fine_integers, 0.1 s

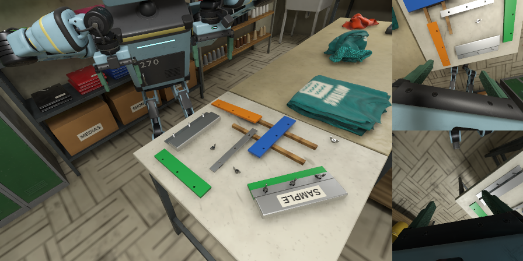R 401 -163 231, 0 0 -100, 0 100 0, 110. L 472 163 280, 0 0 -100, 0 -100 0, 110. Base. Camera 1118 -58 566, -73 14 -67, 28 95 -11
40110,-16302,23148,-19,-31413,-7,11000,47230,16297,27982,31411,8,-15,11000,0,0,0

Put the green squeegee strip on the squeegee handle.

40022,-16336,23173,-19,-31414,-7,11000,47135,16261,28026,31413,5,-3,11000,4923,486,-337
